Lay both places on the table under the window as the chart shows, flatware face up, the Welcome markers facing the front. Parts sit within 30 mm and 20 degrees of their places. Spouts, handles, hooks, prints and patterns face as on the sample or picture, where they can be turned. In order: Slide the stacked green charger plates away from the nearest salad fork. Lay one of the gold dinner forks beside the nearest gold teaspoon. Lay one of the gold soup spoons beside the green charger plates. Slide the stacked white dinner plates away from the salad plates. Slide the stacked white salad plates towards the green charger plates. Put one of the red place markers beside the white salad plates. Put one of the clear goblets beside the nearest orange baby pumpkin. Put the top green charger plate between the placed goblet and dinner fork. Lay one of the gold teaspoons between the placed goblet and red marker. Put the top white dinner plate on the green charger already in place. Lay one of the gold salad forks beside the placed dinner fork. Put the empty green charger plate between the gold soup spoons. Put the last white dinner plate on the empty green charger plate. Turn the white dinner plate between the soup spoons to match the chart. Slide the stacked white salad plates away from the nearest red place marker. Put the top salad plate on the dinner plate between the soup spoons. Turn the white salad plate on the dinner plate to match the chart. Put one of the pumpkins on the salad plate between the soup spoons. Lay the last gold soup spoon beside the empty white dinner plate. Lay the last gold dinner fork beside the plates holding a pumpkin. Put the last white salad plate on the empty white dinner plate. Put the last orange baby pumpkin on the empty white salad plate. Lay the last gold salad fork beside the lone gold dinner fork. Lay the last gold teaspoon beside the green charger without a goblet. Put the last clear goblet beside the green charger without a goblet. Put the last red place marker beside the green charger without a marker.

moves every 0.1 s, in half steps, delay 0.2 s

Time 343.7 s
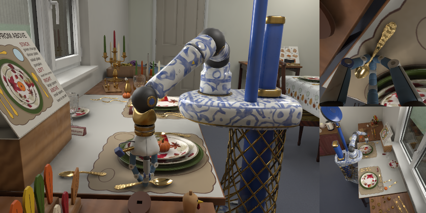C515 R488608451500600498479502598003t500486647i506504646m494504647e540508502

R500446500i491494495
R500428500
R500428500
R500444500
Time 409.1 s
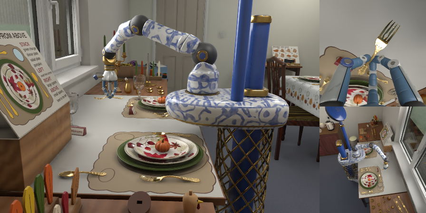C515 R425590658499600500482500598003t500486647i506504646m494504646e474493601

B501524500
B500514500
hold
hold
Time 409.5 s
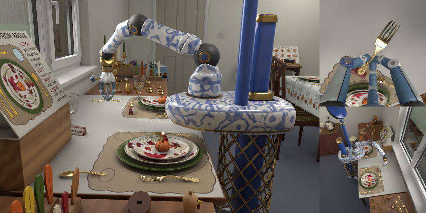C515 R425590645499600500482500598003t500486647i506504646m494504646e474493590

hold
hold
hold
hold
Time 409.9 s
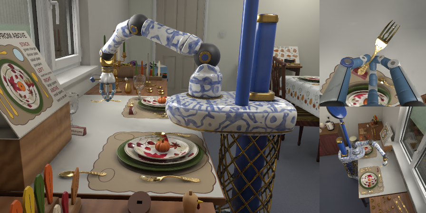C515 R425591645499600500482500598003t500486647i506504646m494504646e474493590

R500478493
R498456482
R496436458
R495428435500502500500
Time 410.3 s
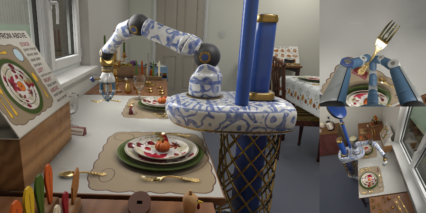C515 R425588644499600500482500598003t500486647i506504646m494504646e475490588

R496428416
R499436406498502499500
R501446400498502499500
R503454396500504497500
